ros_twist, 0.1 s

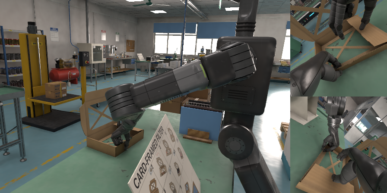R 516 -66 83, 3 25 -97, 10 96 26, 56, tips 14 13 125, 23 84 126, 6 84 125, -10 40 66, -21 39 60. L 456 47 17, -16 -11 -98, -99 5 16, 0, tips 13 -39 124, 21 -49 124, 7 -50 123, -10 -43 56, -22 -41 51. Base. Camera -6 856 502, 40 -89 -23, -91 -41 4

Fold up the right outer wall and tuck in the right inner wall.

right_twist: {linear: {x: -0.016, y: -0.162, z: 0.094}, angular: {x: -0.27, y: 0.04, z: -0.01}}
right_gripper: {position: 0.057}
right_thumb: {thumb_x: 0.000, thumb_y: 0.000, thumb_z: 0.000}
right_index: {index_x: 0.000, index_y: 0.000, index_z: 0.000}
right_middle: {middle_x: 0.000, middle_y: 0.000, middle_z: 0.000}
right_ring: {ring_x: 0.000, ring_y: 0.000, ring_z: 0.000}
right_little: {little_x: 0.000, little_y: 0.000, little_z: 0.000}
left_twist: {linear: {x: 0.000, y: 0.000, z: 0.000}, angular: {x: 0.00, y: 0.00, z: 0.00}}
left_gripper: {position: 0.000}
left_thumb: {thumb_x: 0.000, thumb_y: 0.000, thumb_z: 0.000}
left_index: {index_x: 0.000, index_y: 0.000, index_z: 0.000}
left_middle: {middle_x: 0.000, middle_y: 0.000, middle_z: 0.000}
left_ring: {ring_x: 0.000, ring_y: 0.000, ring_z: 0.000}
left_little: {little_x: 0.000, little_y: 0.000, little_z: 0.000}
cmd_vel: {linear: {x: 0.000, y: 0.000}, angular: {z: 0.00}}
